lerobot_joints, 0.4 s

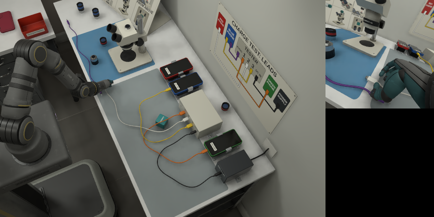R joints -54 55 -17 119 5 -36 57, 424 267 13, 6 43 -90, 100 -6 3, 11, tips 14 23 91, 15 56 92, 5 36 62. Torso joints 585. Base. Camera 309 -638 1300, 22 45 -87, 90 -43 0
{"j1.pos": -54.1, "j2.pos": 55.5, "j3.pos": -17.1, "j4.pos": 118.8, "j5.pos": 5.1, "j6.pos": -35.9, "j7.pos": 56.6, "grip.pos": 14, "thumb_x.pos": 14.2, "thumb_y.pos": 22.6, "thumb_z.pos": 90.6, "index_x.pos": 14.6, "index_y.pos": 56.5, "index_z.pos": 91.8, "middle_x.pos": 5.4, "middle_y.pos": 36.4, "middle_z.pos": 62.0, "t1.pos": 585.5, "forward.pos": 0.0, "left.pos": 0.0, "turn_left.pos": 0.0}

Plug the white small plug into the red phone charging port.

{"j1.pos": -54.5, "j2.pos": 59.1, "j3.pos": -16.6, "j4.pos": 115.6, "j5.pos": 6.2, "j6.pos": -36.2, "j7.pos": 56.6, "grip.pos": 14, "thumb_x.pos": 14.2, "thumb_y.pos": 22.4, "thumb_z.pos": 90.6, "index_x.pos": 14.6, "index_y.pos": 56.5, "index_z.pos": 91.8, "middle_x.pos": 5.4, "middle_y.pos": 36.6, "middle_z.pos": 61.8, "t1.pos": 584.9, "forward.pos": -0.1, "left.pos": 0.0, "turn_left.pos": 0.0}
